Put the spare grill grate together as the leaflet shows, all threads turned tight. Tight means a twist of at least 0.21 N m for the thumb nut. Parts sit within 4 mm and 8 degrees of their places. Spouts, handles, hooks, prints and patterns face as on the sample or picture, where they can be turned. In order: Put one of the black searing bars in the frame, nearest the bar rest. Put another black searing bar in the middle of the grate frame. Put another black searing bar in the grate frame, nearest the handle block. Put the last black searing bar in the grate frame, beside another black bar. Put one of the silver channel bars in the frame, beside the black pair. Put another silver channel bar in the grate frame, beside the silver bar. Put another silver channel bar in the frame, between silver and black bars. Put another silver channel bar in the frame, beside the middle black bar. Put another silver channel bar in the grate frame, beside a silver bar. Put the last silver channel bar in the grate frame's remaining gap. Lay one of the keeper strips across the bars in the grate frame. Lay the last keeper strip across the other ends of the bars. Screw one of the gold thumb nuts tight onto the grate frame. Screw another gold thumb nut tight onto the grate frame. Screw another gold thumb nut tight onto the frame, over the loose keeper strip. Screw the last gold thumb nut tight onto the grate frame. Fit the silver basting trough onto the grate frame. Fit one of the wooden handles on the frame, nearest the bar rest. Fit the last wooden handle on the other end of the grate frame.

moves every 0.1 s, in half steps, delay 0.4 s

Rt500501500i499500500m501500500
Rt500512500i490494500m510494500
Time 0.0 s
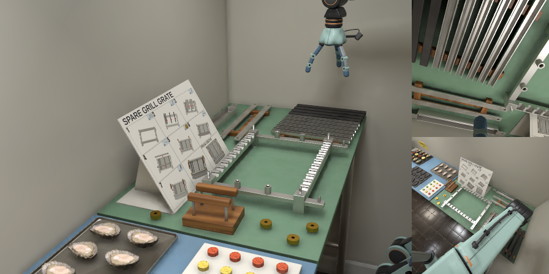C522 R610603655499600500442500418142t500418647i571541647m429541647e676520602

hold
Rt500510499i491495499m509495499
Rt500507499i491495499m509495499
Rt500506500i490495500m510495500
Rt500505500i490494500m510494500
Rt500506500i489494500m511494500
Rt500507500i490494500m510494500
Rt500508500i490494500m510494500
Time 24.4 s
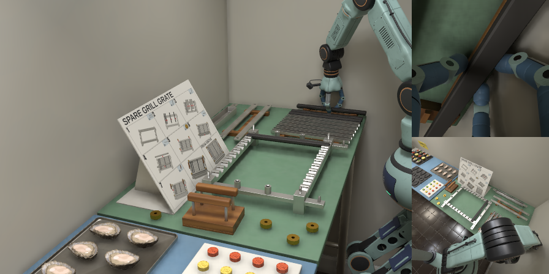C522 R626659710507599514546485587028t500477647i518512647m482512648e636537641

Ri494495499m507494499
Ri493495498m508494498
Ri493495498m508493498
Ri493495499
Ri494495499m506494498
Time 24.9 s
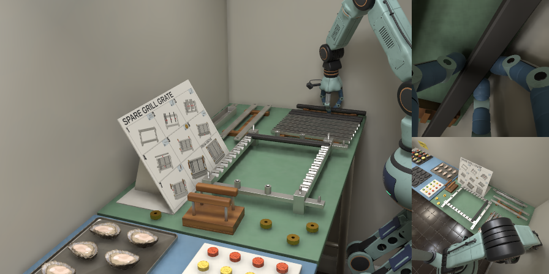C522 R626659710507599514546485587022t500475648i514509648m488509649e636537641

Ri494494499
Rt500513495i488491491m514489490
Rt500522490i479486482m524484481
R500498500t500528486i472482474m530480473
R500486500i473483476
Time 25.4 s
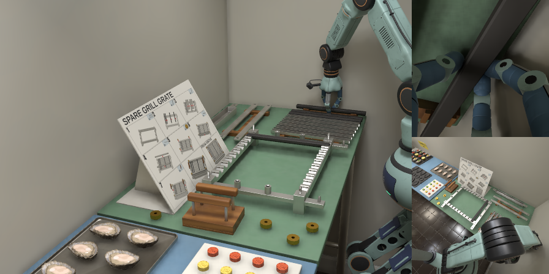C522 R626659710507599514546485587015t500473648i508507649m493507649e636537641

R500470500i474483477
R500458500
R497446500
R488430495
R472422490
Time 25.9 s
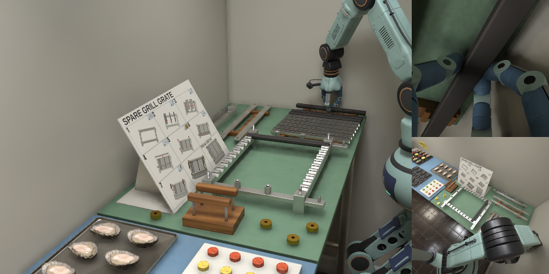C522 R626657710507599513546485587010t500475647i506505646m495505647e637536639

R441440477
R413468467
R400486462500498500500
R397494462
R400498462
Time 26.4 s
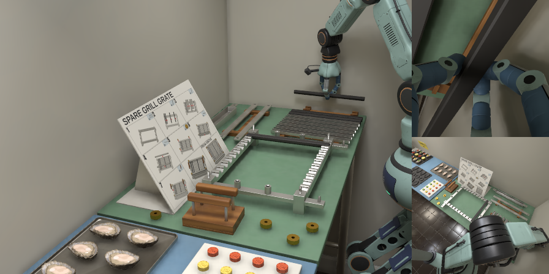C522 R620641707507599514546484587008t500477646i506504646m496504647e638531630

R398498460
R395498461
R395498461499498502500
R398498460
R401496460
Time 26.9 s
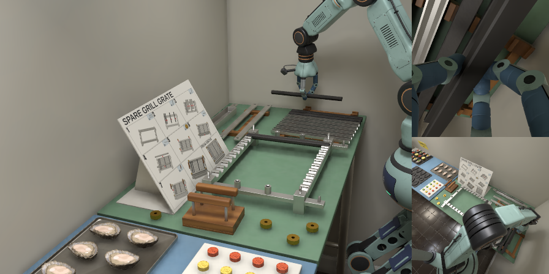C522 R592640697508599514545484588008t500477646i506504646m496504647e629533626

R403496454
R407496447
R415496436499498502500
R423496424
R437496412
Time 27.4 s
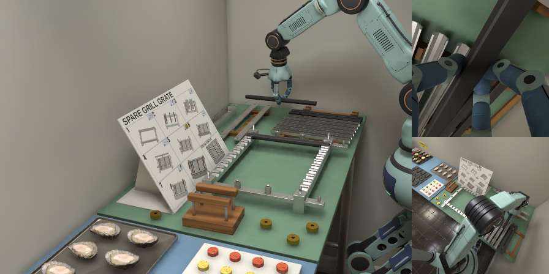C522 R564640685508599514545484588008t500477646i506504646m496504647e617539625

R450496403
R469496399500498500500
R481496394
R496496391
R505496390
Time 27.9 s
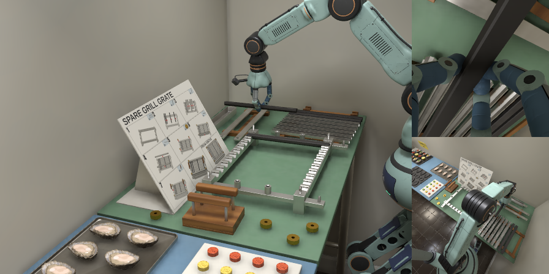C522 R545640664507599514544484588008t500477646i506504646m496504647e610541617

R509496391
R512496391499498502500
R513494392
R515496391
R512496394
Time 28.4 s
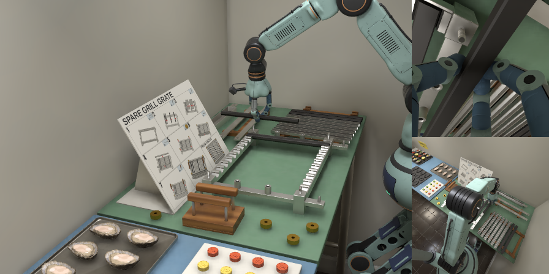C522 R544640634507599514543484589008t500477646i506504646m496504647e613536605

R512496394
R512498394
R511500398498498499500
R510512415
R508524434
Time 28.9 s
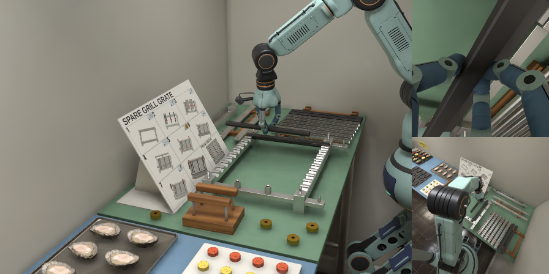C522 R548640605506599515543484589008t500477646i506504646m496504647e617532595

R505528460
R503524484
R501514496
hold
hold
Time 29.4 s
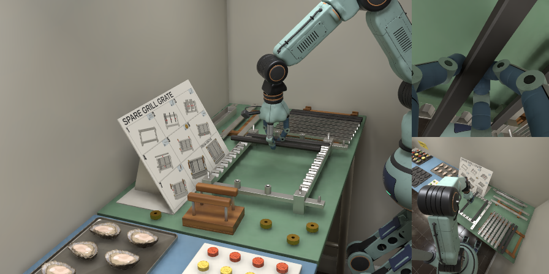C522 R550645584507599515542484589008t500477646i506504646m496504647e616533588

hold
R500498500503500500500
R500502500508502496500
R498504499514502493500
R498506496516502490500
R498508496518502491500
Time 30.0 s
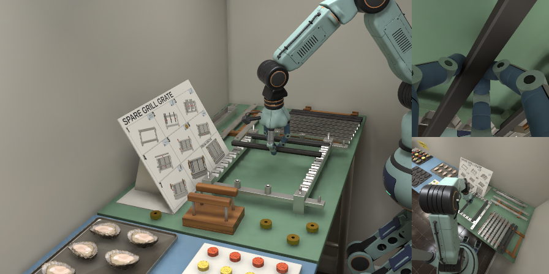C522 R551647583507599514542484589008t500477646i506504646m496504647e614534587

R498506499516502493500
R500506500511502493500
R500506500505500497500
R500508497
R501510498
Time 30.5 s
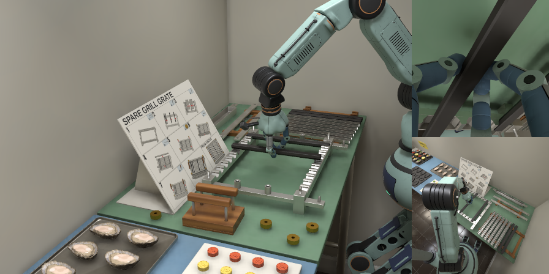C522 R550649583514595528542469585008t500477646i506504646m496504647e608539583

R500510500
R500508500
R500504500
hold
hold
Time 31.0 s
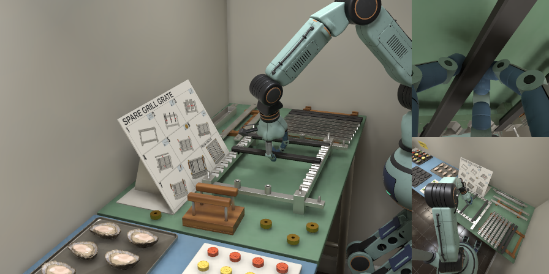C522 R550652583516593532541464584008t500477646i506504646m496504647e606541582

R500502500t500521490i478487482m523485480
R502502501500502500500t500507496i496498494m503497493
Rt500490499i519511500m481509499
R500500500500500500500t500485500i526515501m475513500
Rt500484501i526514502m473514502
Rt500491501i515508501m482510501
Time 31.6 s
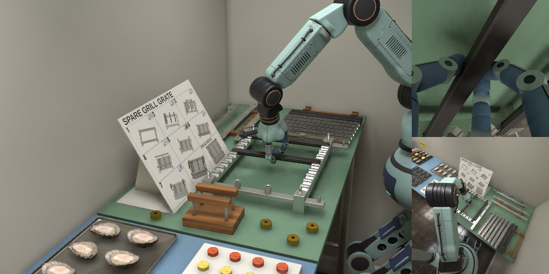C522 R550654583516594531542465584009t500476646i506504645m496504646e605541582

Rt500498500m491505500
Rm497502500
R500494500t500501500
R500486500
R500482500
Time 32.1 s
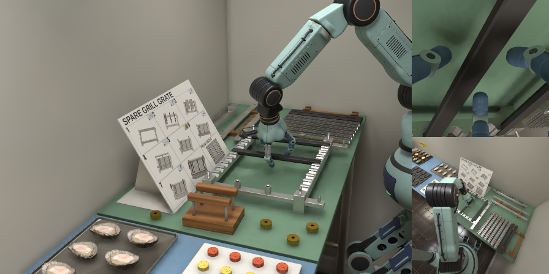C522 R550654583516594531542465584062t500460646i533519646m467519646e605541582

R500478500
R500474500
R500474500
R500482500
hold
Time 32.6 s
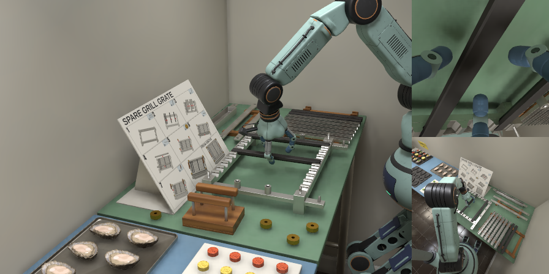C522 R550650583516594531542465584062t500461646i534520646m466520646e607540582

hold
hold
R507494511t500504500i496498500m504498500
R515488523
R530486545496500502500t500504500i496498500m504498500
R542492565492500504500t500504500i496498500m503498500
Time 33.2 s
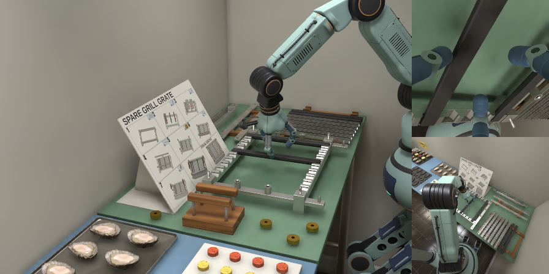C522 R550646583516594531542465584062t500461646i534520646m466520646e609538583

R552496581492500504500t500504500i496498500m503498500
R557498591492500504500i496498499m504498499
R559498592492500504500t500508498i489493497m511493497
R557498591492502504500t500502500i497498500m502498500
R561498593493502505500t500506498i493496498m506496498
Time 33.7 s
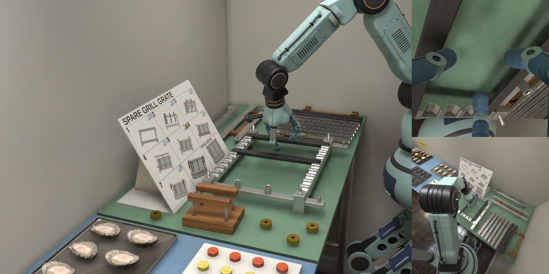C522 R558644595514595528542469585051t500467646i529517646m471517646e618531590

R559500592493500505500t500497501i505503502m496503502
R557500591492500504500
R559500592492502504500
R561498593492502504500t500498501
R559498592493500505500
